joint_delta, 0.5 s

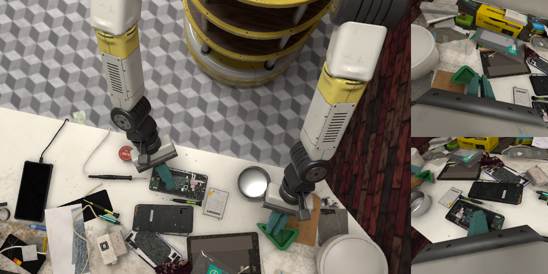R joints 13 61 4 85 88 21 47, 810 -128 22, 57 42 -70, 59 -80 0, 0. L joints -5 59 -14 81 108 6 69, 867 169 68, 67 -4 -74, -6 -100 0, 8. Camera 778 -36 1047, -11 -2 -99, -21 98 0

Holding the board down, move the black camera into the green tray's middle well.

R498505497498496499505500 L526511511482489494508498
